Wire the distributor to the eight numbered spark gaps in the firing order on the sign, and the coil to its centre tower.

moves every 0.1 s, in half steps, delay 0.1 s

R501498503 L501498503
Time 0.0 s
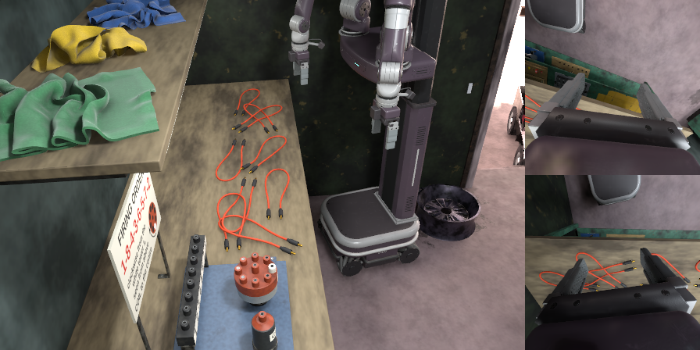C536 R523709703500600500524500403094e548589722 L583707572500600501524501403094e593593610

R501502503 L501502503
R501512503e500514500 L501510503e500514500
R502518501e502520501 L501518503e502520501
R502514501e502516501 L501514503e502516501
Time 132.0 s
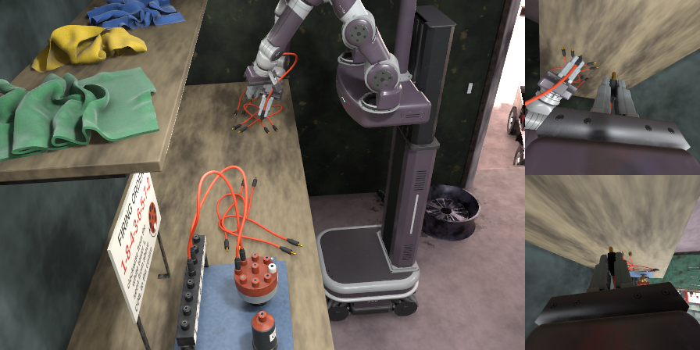C536 R483723653466575443594521472014e521612685 L476686619466586537413486452014e541583591

R530440503498534486500 L549516459514476494500
R530440503498534486500 L549516459513474495500
R530440503497534487500 L549516459511472496500e518498482
R530442503497534487500 L546516460508472497500
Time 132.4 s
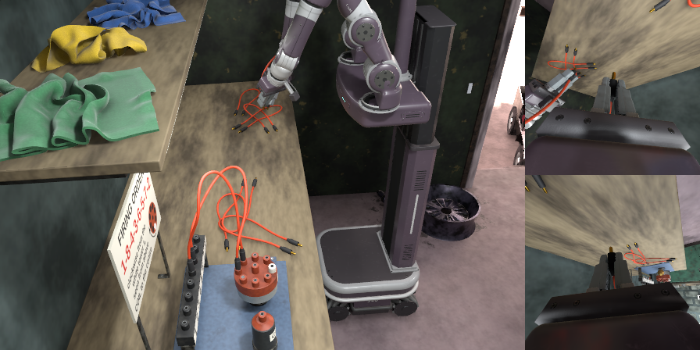C536 R489710654461579452585512449014e533598681 L486690611463584540423496436014e544581586

R527444504495532487500 L544516461504474500500
R525446503495530488500 L541516462502476501500
R519458503495526491500 L533512469502480501500
R513470502498518495500 L524508478500486500500
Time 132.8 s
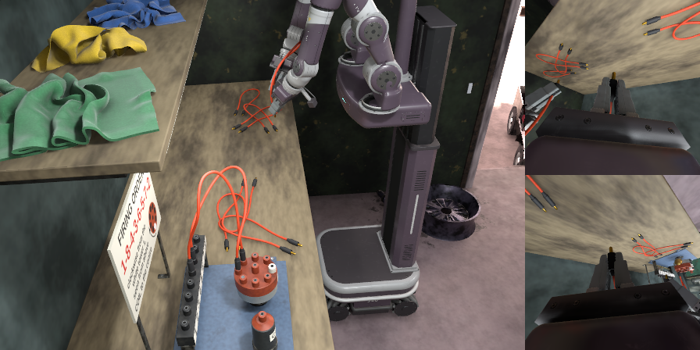C536 R495698655457581460571503430014e546587679 L496693603455582536437500422014e547581583

R508484502499508497500 L514504489498492499500
hold
hold
hold
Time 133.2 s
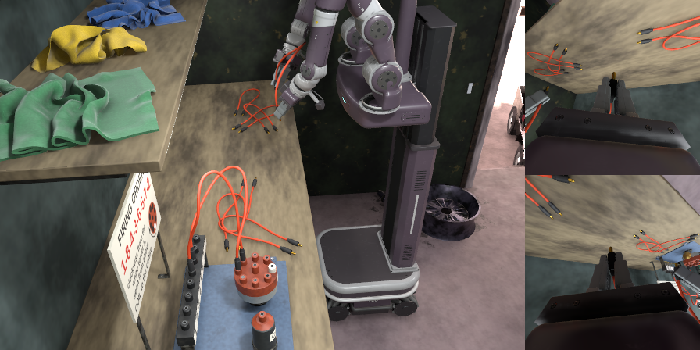C536 R497694655456582463565501424014e551584678 L499694600453582532443500418014e548581582

hold
hold
L502498501502500501500
hold
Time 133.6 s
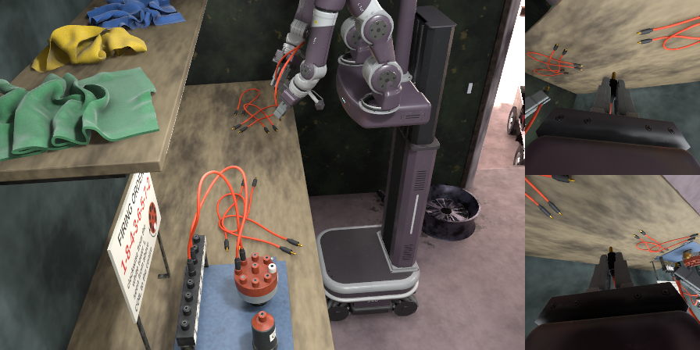C536 R496694655456582463566501424014e551584678 L499694600453582533443500418014e548581583

hold
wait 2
L502498501 B500503500
B500509500
B500516500
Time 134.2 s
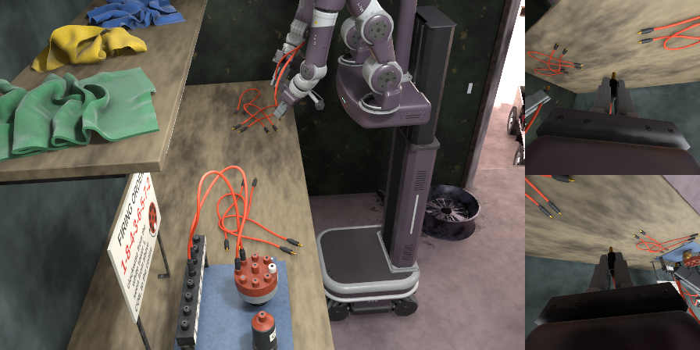C536 R496694655456582463566501424014e551584678 L499694600453582533443500418014e548581582

R502498492500502500500 B499522501
R502498492 B499529501
B499535501
B499541501
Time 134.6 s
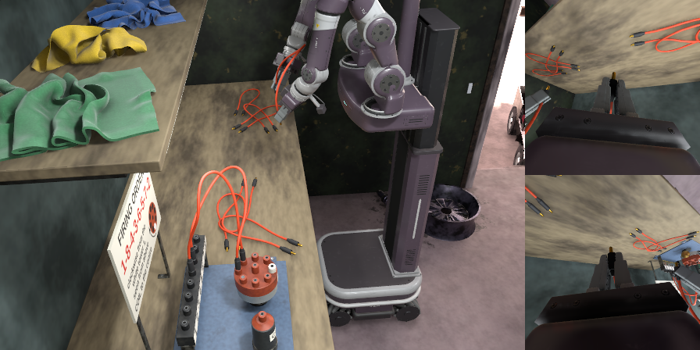C536 R497694646456582463565500424014e552584669 L499694591453582533443500418014e549581573

B499545501
B499550501
B499555501
B499560501
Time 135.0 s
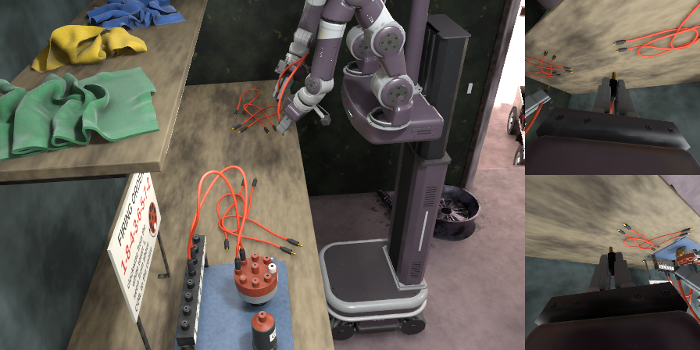C536 R498694627456582463565500424014e553584650 L501694572453582533443500418014e551581554

B498563502
B498567502
B498569502
B498571501
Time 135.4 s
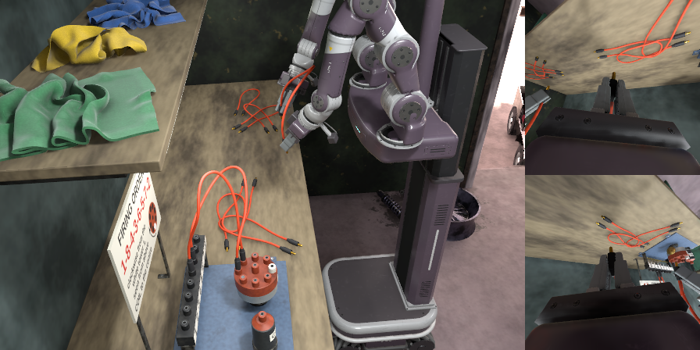C536 R500694600456582462566500425014e555584623 L503694544453582532443500418014e553581527

B498573502
B498574502
B498575502
B498574501
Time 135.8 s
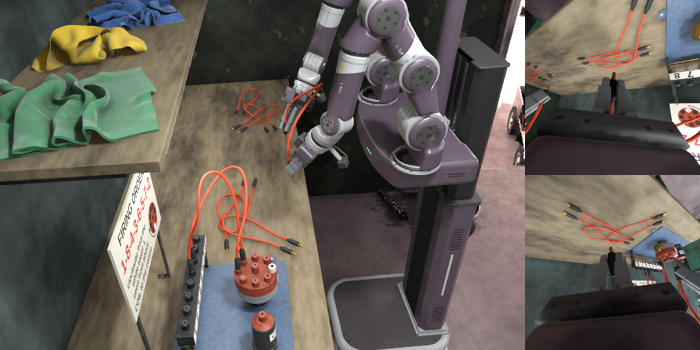C536 R503694568457582462566500425014e558584592 L506694513452582532444500417014e556581496

B499574501
B499572502
B498570502
B498567502
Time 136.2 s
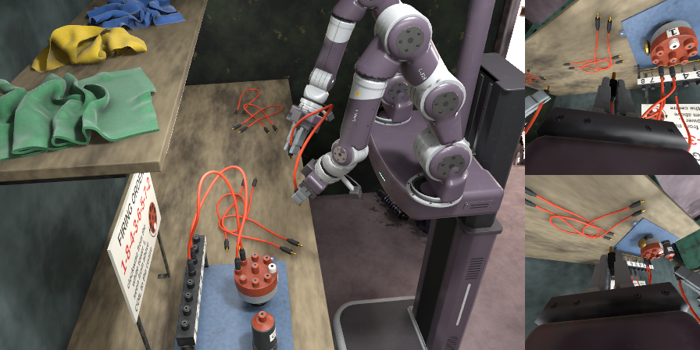C536 R506694536457582462566500425014e560584560 L509694480452582532444500417014e559581464

B498565501
B499561501
B499557501
B499553502
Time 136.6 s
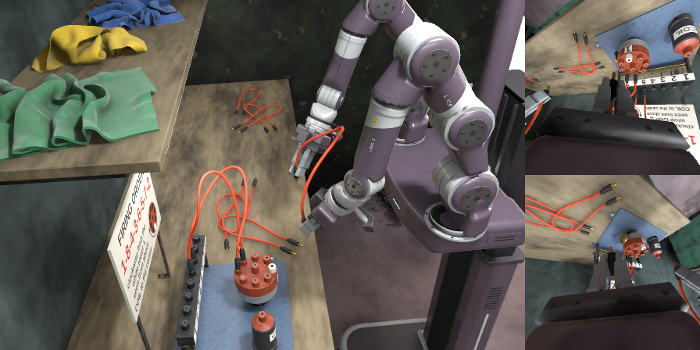C536 R509694507457582462567501425014e563584532 L512694452452582532445500417014e562581436

B498548502
B499542501
B499537501
B499531501
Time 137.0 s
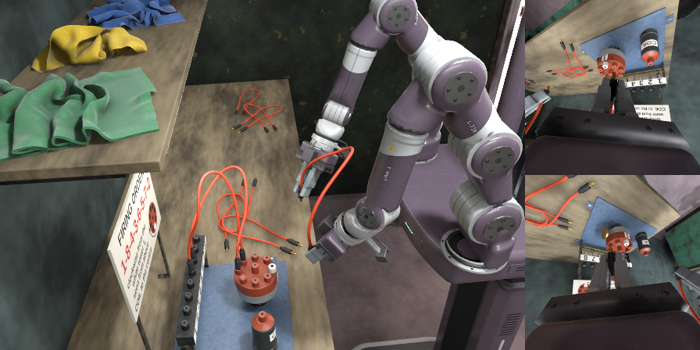C536 R511694486457582462567501426014e565584511 L515694431452582532445500417014e565581415

B499525500
B500519500
B500512500
B500505500
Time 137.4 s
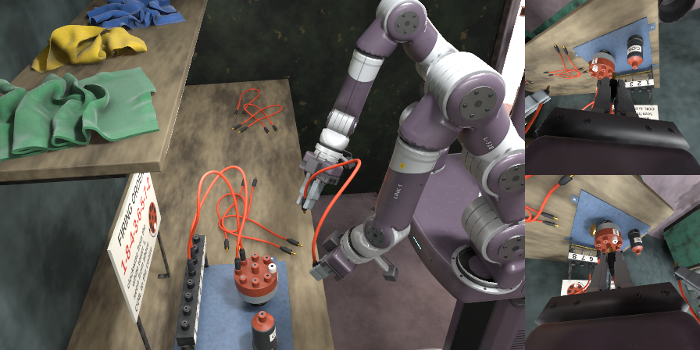C536 R512694475457582462567501426014e566584500 L516694419452582532445500416014e566581404

hold
hold
hold
hold
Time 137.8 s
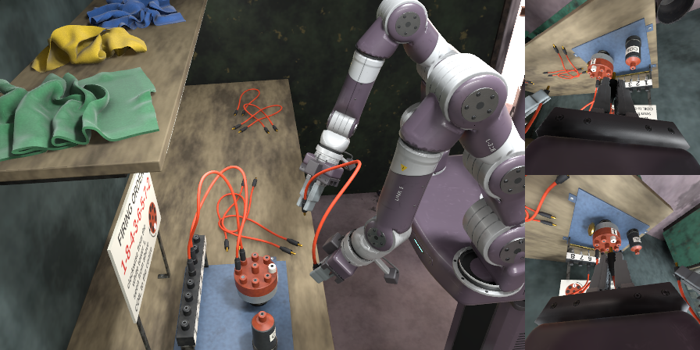C536 R512694474457582462567500426014e566584498 L516694419452582532445500416014e566581402

hold
R498498495499502502500 L500500496502498501500
R494498490498504504500 L496500494502496501500
R487498485499508506500 L495500493501494503500
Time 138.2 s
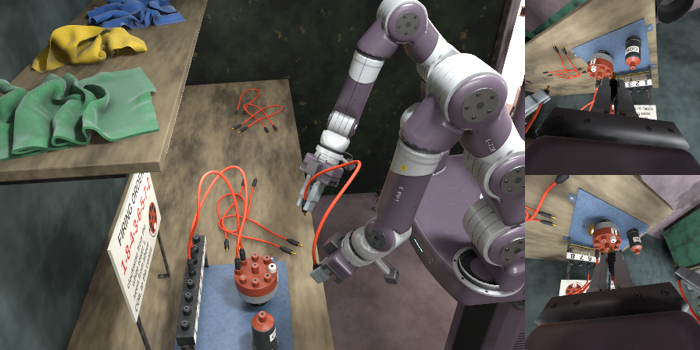C536 R512694473457582462567501426014e566584498 L516694418452582532446500416014e566581402

R482498478498510508500e498508486 L492500489501492503500
R481498475498512508500e491506482 L490502484503490504500e495508493
R479498474499514506500e491506482 L487506480504490504500
R479498474497514505500e490504479 L484506479504488504500
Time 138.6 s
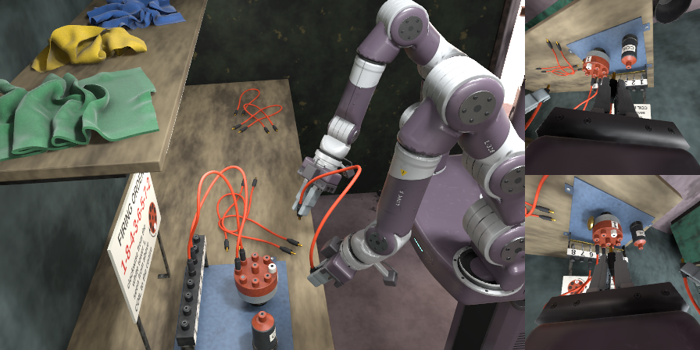C536 R508694469450579464561503421014e566586495 L514695416449580530450501413014e564582401

R478498476498514504500 L482504478504486504500
R480500477498516504500 L481506475504484504500
R480500477499516502500 L482508473504484506500
R480498477500518500500 L483506471501484507500
